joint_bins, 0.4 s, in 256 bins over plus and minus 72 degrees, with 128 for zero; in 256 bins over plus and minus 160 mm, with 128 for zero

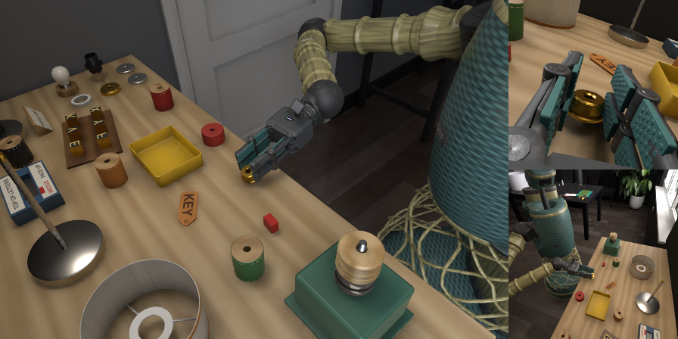R joints 69 41 100 139 8 49 69, 593 119 43, 63 76 -15, 77 -63 0, 31. Torso joints 403. Camera 495 660 547, 12 -71 -69, -99 -12 -6

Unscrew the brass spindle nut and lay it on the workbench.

123 128 129 128 120 125 130 0 128
